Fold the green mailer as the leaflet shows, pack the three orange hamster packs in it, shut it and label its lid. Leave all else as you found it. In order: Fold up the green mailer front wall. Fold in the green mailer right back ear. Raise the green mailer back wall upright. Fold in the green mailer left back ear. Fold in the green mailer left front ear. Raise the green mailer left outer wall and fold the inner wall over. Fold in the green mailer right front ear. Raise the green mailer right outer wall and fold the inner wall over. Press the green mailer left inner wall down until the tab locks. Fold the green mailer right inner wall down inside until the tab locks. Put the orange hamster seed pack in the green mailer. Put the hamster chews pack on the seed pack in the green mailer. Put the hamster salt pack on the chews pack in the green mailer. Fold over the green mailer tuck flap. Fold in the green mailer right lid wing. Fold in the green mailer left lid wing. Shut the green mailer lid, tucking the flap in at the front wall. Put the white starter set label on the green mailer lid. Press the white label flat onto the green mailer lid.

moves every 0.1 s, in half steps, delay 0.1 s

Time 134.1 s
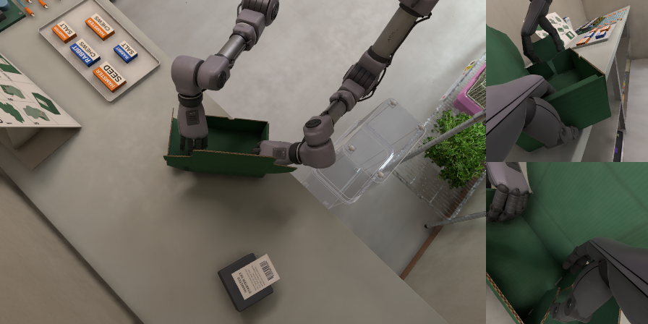C571 R497755350492600503524505403059t515510624i524584625m505584625r486585621l464584609e539713436 L550772347484596524599517501010t515469625i521445626m505444626r488443621l469438609e625743401

R503508500 Lt500505500i501494500m500494500r500495500l499495500
R502508504 Li501492500m500493500r499494500l499494500
R501510506 Lt500502500l499494500
R502512507500500500500t501500500r500500501 Lt500498499i500497500l499495500
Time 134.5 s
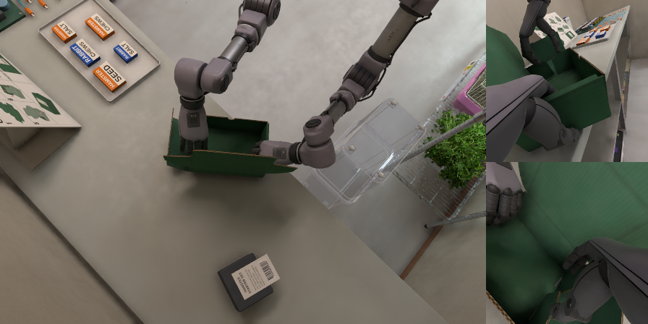C571 R497755349493600504519506402060t515509624i524584625m505584625r486584621l464584609e540712436 L550772347484596523599517501019t515473625i522439625m505439626r488438621l468433609e625743401

hold
Lt500497500
R504514508 L506526515l500500501
Rr500501500 L505530516
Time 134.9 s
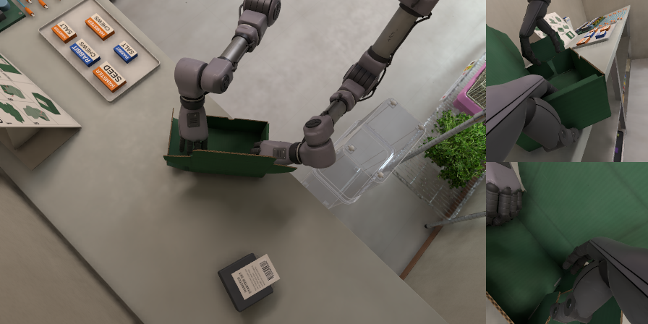C571 R497755349492600504519505402060t515509624i524584625m505584625r486584622l464584609e540713436 L550772347483596523599517501020t515471624i522436625m505437626r488436621l467428609e625743401

R504514508 L505534516
Rr500502500 L506538519l500501500
Rt501501501 L507540520l500501500
Rr500503501 L509544522l500502500
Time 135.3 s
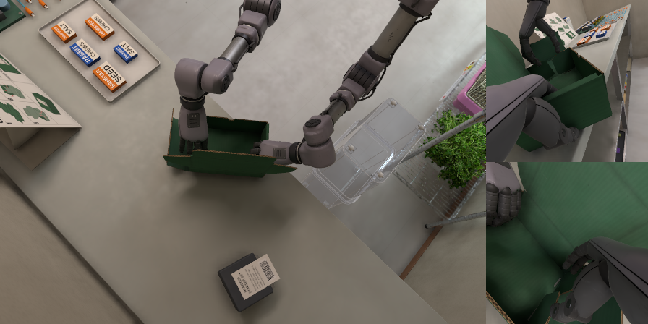C571 R497755349492600504519505402060t515509624i524584625m505584625r486583621l464584609e540713436 L550773347483596522598517501019t515470625i522436625m505437626r488436621l467428610e625744402

Rr500504501 L508546523
L509548524l500502499
Lt499499499
hold
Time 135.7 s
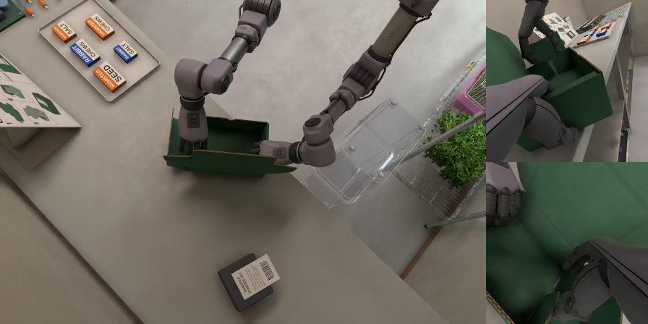C571 R497755348492600504519505402059t515509625i524584625m505584625r486584622l464584609e540713436 L550773347482596520598518501019t515470625i522436625m505437626r488436621l467430610e625744403

L508546526
hold
Rt500500499 Lt500498500
Rt500501499i500499500m500499500r500501500
Rt500507499i500495500m500498500r500497500l500498500 Ll500500501
R505514514504500498500t500512500i499492500m500495500
R504514515507500498500t501514499i499492499m500495499
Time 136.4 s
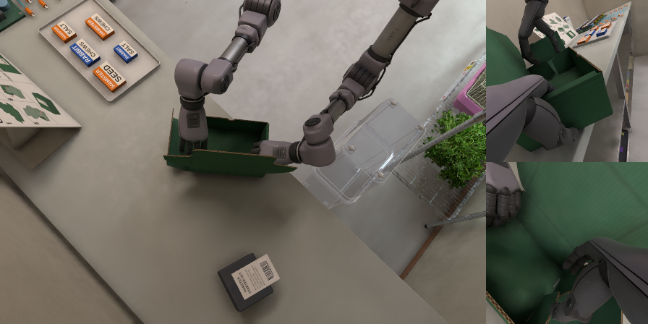C571 R497755348492600503519505402057t515510624i524582625m505583625r486585622l464584609e540713436 L550773347482596519598518501019t515470624i522436625m505437626r488436621l467431609e625744403

R505512516508500499500t501509500i500497500m500497500 L508548526
R504514518t500501500i500501500 Ll500499500
Rt499490501i500505501m500502501r500497500l500499500 L510550527
Rt499487500i501506500m500503500 L510552527
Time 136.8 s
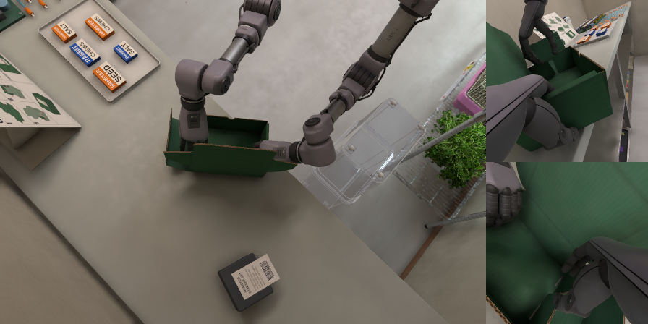C571 R497755349492599506519507402040t516523624i523576625m505579625r486584621l464583609e540713436 L550773347482597519598518501019t515470624i522436625m505437626r488436621l467431610e625744403

Rt499486500 Ll500500499
R502514517504500498500t500486500i500502500l500501500 Lt500498500
Rt500495500
R503504510500500500500t500501500r500498501 L502504511500500500500
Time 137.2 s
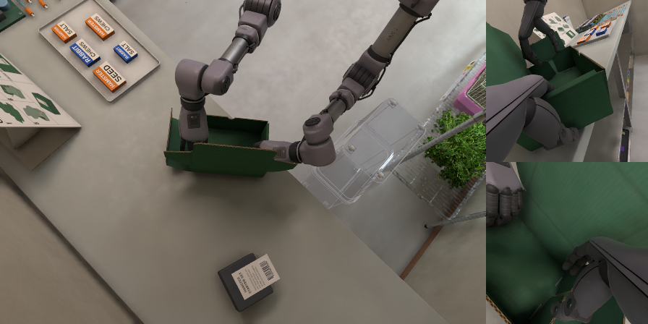C571 R497756349492599506519507402057t515510624i524582625m505582625r486583621l465582609e540712436 L550773347482597518598518501018t515470624i522436625m505437626r488436621l467430609e625744403

Rt500504500
hold
R500504500 Ll500501500
Lt501499500
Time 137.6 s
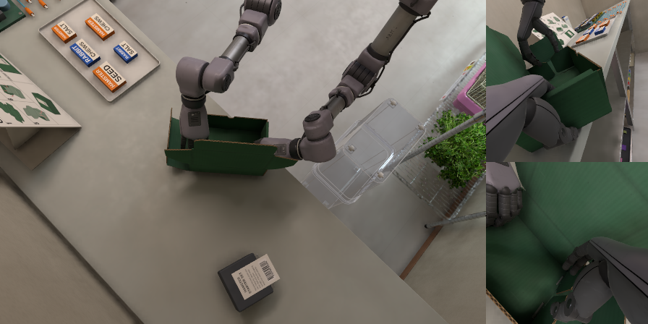C571 R498756350492600505519507402056t515511624i524582625m505582625r486582622l464583609e540713436 L550773348482597516598518500018t515469625i522436625m505437626r488436621l467430609e625745404

Ll500501501
L502506501
R499502502503498492500 Lt501498499
R496500502505496486500
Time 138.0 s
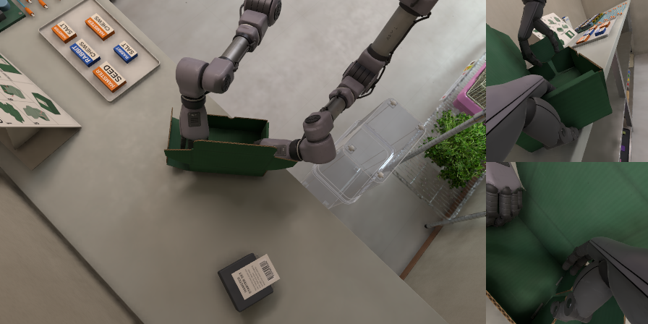C571 R498756350492600506519507402055t515512624i524582625m505582625r486581622l464583609e540713436 L550773348482597517598518500019t515470625i522436625m505437626r488436621l467431610e625745404

R492500504504492478500
R492500507502488474500
R491500508500486473500r500501500
R491502508497488473500
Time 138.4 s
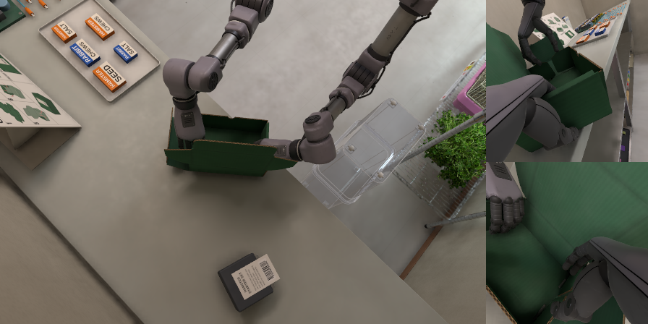C571 R497755351505600507526506404055t515512624i524582625m505582625r486581622l464583609e532707435 L550773348482597517598518500018t515470624i522436625m505437626r488436621l467431610e625745404

R492504507495494476500r500501500 Ll500500499
R495504506493500480500
R499506504492502481500t500500501
R500508503492500484500
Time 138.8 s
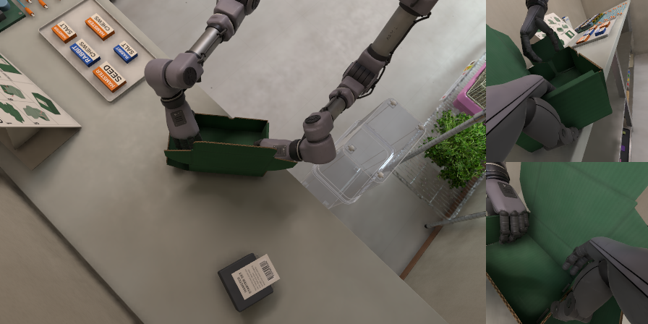C571 R496754351522598504531497405054t515512624i524582626m505582625r486582622l464583609e523701435 L550773348482597517598518500018t515470624i522436625m505437626r488436621l467431609e625745404

R500510503494500491500t500498501
R502510504495500496500
Rt499496500
Rt498495500 Lt500498500
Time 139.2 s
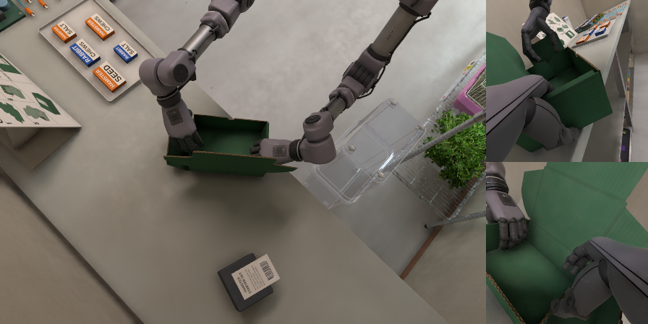C571 R496754351529596500531491405052t516515624i524582625m505582625r486582622l464583609e520700436 L550773348482597517598518500018t515470624i522436625m505437626r488436621l467431609e625745404

R502512504t498494500 Ll500499501
Rt498493500
hold
Rt498492500
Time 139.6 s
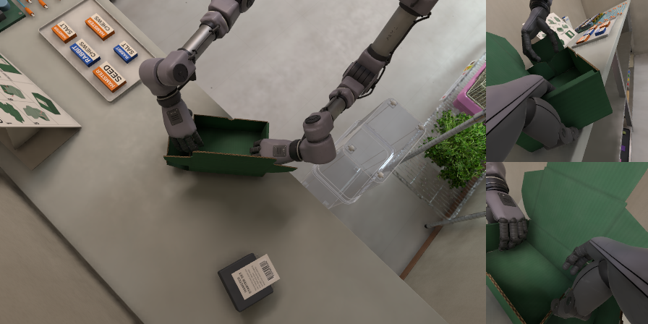C571 R496754351529596500531491405052t516515624i524582625m505582625r486582622l464583609e520700436 L550773348482597517598518500018t515470625i522436625m505437626r488436621l467430610e625745404

Rt498492500 Ll500501500
R504512505502500501500t498491500
R504512505505500504500 L502506501506500499500
R505514504508500506500t499491500
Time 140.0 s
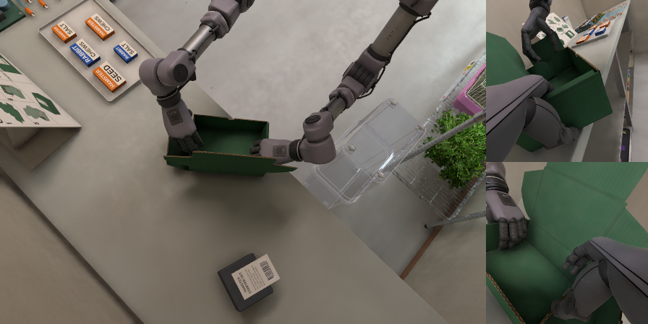C571 R496754351528596500531491405053t515514624i524582626m505582625r486582622l464583609e520700436 L550773348482597517598518500018t515470625i522436625m505437626r488436621l467430610e625745404

R505514504508500506500 Ll500501499
R505512504506500505500 L502510504
Rt499497501 L504516508
L504522511
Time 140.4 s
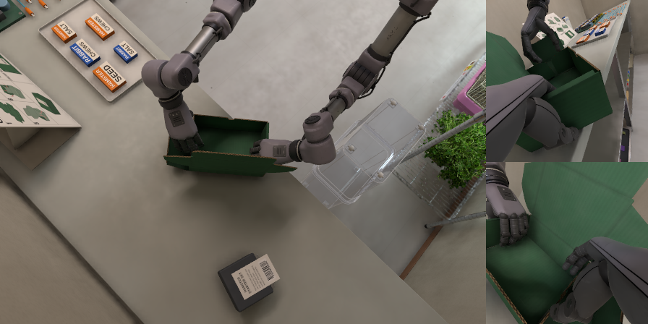C571 R496755351524597506531498405059t514508624i524582626m505582625r486581621l464583609e521698435 L550773348482597517598518500018t515470625i522436625m505437626r488436621l467432609e625745404

Rt500500501 L505528514l500499500
Rt500501500r500503501 L507534518t499498499
Rt500502500 L507540520
Rt500503500 L508544523l500500501
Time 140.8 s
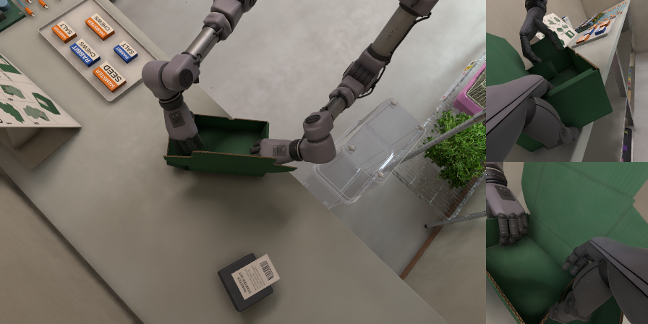C571 R496755351524597506531498405060t515507625i524582626m505582625r486581622l464583609e522697434 L550774348481597515598519500018t515469624i522436625m505437626r488436621l467431609e626745405

Rt499504500r500500499 L508548526t499499500
Rt499505499 L508550526
Rt499506499
Rt499506499 Lt499500500i500501500m500501499r500502500
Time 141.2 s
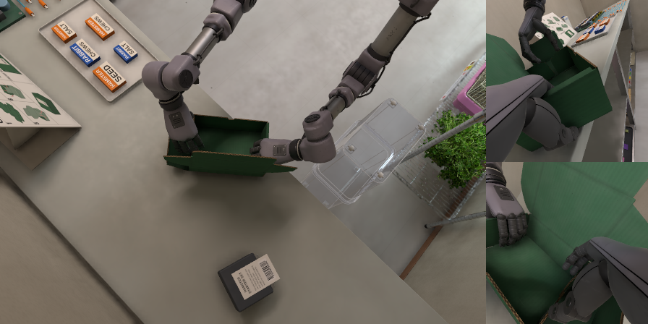C571 R496755350524597506531499405059t515507625i524582625m505582625r486582621l464583609e522697434 L550774347482597514598518500017t516469624i522436625m505436626r488436621l467431610e626745406

Rt499506500 Lt499497499i500503499m500503499r500505500l500501500
Rt499506500 Lt500494499i500504499r501506500
Rt500502500 Lt500493499i500504499
Lt500493498m500502499l500502499
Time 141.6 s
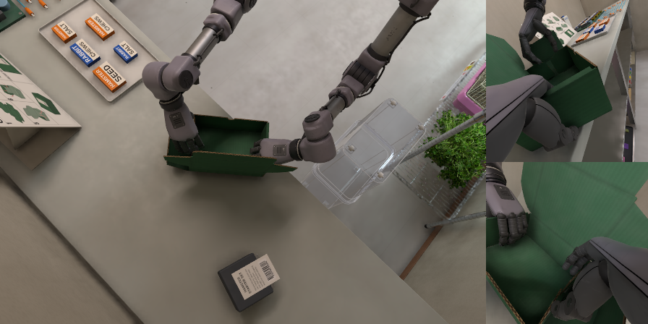C571 R496755350524597506531498405053t515513624i524582626m505582625r486582621l464583609e522698435 L550774347482597513598518500014t516468623i522439625m505439625r488441622l467431610e626745406

Rt500499500 Lt499494499
R502504511 Lt499496499i500499500m500501500l500501500
R500504513t500498500 L507548528t499497500m500499501
Lt499499500i500498501
